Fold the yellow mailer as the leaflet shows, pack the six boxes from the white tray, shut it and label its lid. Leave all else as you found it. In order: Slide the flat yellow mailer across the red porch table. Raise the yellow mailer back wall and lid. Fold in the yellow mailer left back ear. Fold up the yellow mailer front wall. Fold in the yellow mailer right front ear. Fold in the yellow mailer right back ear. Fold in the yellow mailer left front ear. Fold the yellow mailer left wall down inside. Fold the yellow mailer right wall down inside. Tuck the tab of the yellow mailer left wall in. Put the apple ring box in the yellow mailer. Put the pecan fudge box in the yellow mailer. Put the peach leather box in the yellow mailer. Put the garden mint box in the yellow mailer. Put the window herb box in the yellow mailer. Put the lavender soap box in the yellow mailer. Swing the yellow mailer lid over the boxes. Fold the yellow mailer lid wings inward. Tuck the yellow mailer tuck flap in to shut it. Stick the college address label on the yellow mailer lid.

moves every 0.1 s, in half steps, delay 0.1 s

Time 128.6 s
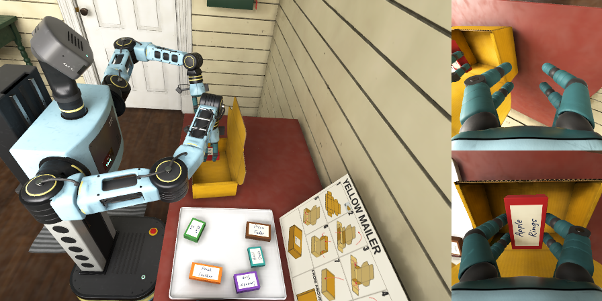C544 R494676427499600498488501599048t518467631i519532631m481532631r481468631e470632356 L484672481518591462493539592046t518531631i519469631m481469631r481531631e400626523

hold
R500498500
hold
R500506500
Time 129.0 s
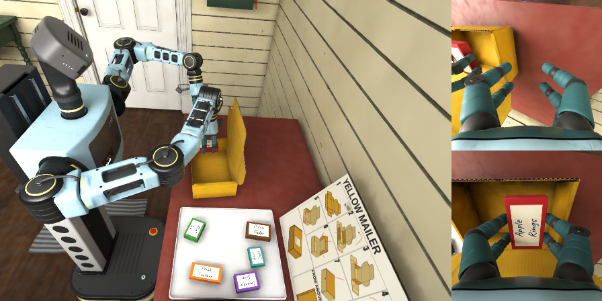C544 R494676434500600499487501599048t518467631i519532631m481532631r481468631e467631363 L484672481518591462493539592046t518531631i519469631m481469631r481531631e401626523

R510536501
R520572502
R521600501
R516608501
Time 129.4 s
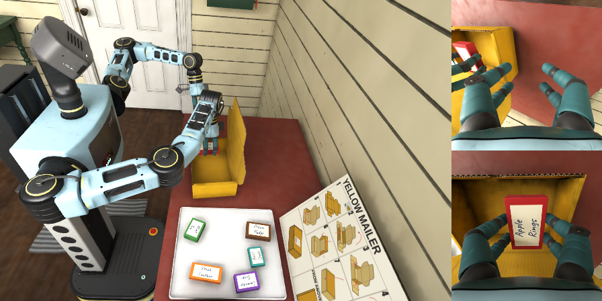C544 R495682435500600500487500599048t518467631i519532631m481532631r481468631e467634364 L484672481518591462493540592046t518531631i519469631m481469631r481531631e400626523

R508598500501500499500
R501578499t500510498i500484497m500484497r500516497e496532507
R499548499t500503499i500495499m500494499r500506499
Rt500499500i500501500m500501500r500499500
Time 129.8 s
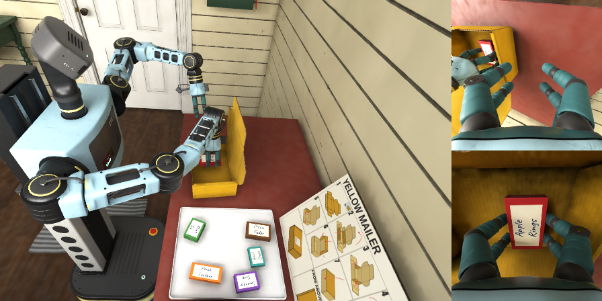C544 R498699435500600500488500599049t518467631i519532631m481532631r481468631e465642366 L484672481518591462493539592046t518531631i519469631m481469631r481531631e400626523

Rt500497500i500503500m500503500r500497500
Rt500497500i500503500m500503500r500497500
hold
Rt500495500i500505500m500505500r500495500
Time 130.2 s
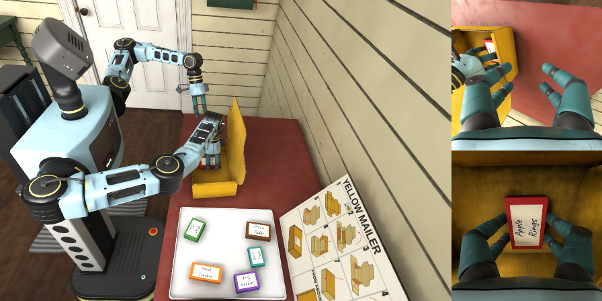C544 R498702435500600500487500599054t518465631i519535631m481535631r481465631e465643365 L484672481518591462493540592046t518531631i519469631m481469631r481531631e400626523

Ri500505500
Rm500504500r500496500
hold
R497492497
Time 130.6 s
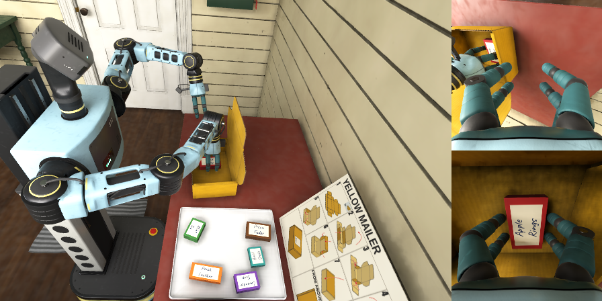C544 R498702435500600500487500599064t518460631i519540631m481540631r481460631e465643365 L484672481518591462493540592046t518531631i519469631m481469631r481531631e401626523

R494452497
R489406497
R483374495
R478372485t500498500i500502500m500502500r500498500
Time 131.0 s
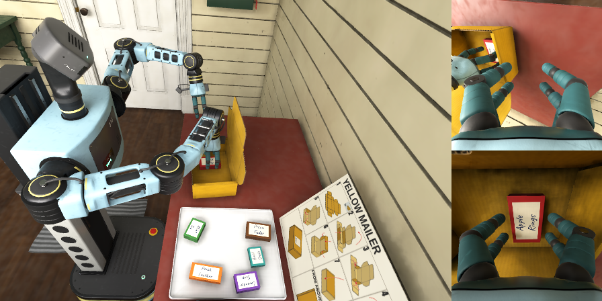C544 R497695435500600500488500599065t518460631i519540631m481540631r481460631e466640365 L484672481518591462493540592046t518531631i519469631m481469631r481531631e400626523

R487408432e525462433
R497450373t500497500i500503500m500503500r500497500e536486372
R505482329e532502329
R508494312t500497500i500503500m500503500r500497500
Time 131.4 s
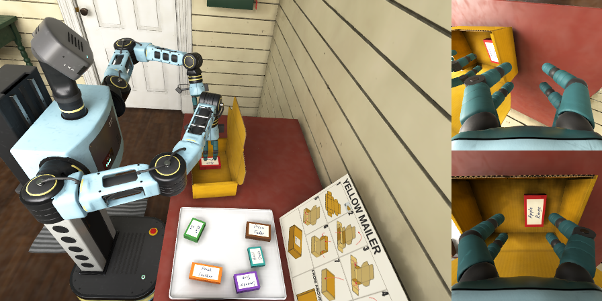C544 R495678426501600501487500599068t518458631i519542631m481542631r481458631e470633353 L484672482518591462493540591046t518531631i519469631m481469631r481531631e401626523

R510498309
R516498311497504503500r500498500
R532498315497508503500
R552500320497514503500e457502374
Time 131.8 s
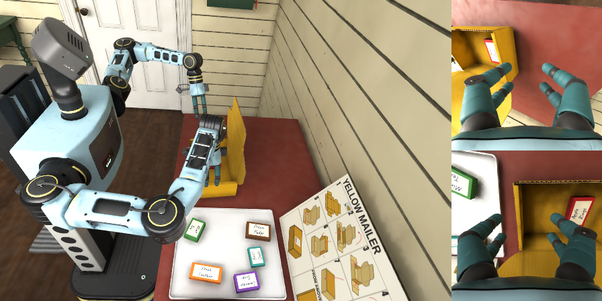C544 R497677394502600501488499599073t518455631i519544631m481544631r481456631e471635322 L484672481518591462493540592046t518531631i519469631m481469631r481531631e400626523

R582502335497520503500e465494415
R608506357497524503500
R639508397499528501500
R659516433497528500500
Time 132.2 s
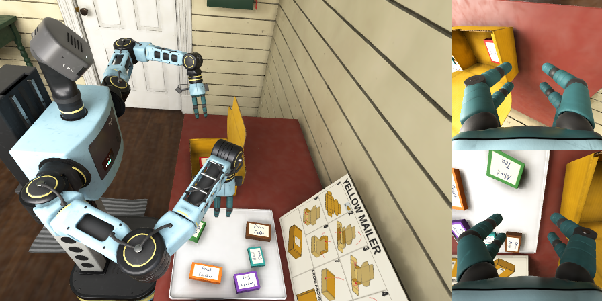C544 R510677365500600501498499600074t518455631i519545631m481545631r481455631e464635305 L484672481518591462493540592046t518531631i519469631m481469631r481531631e400626523

R657536465499526499500
R640556483497522497500
R592550490497516494500
R544528495497508494500
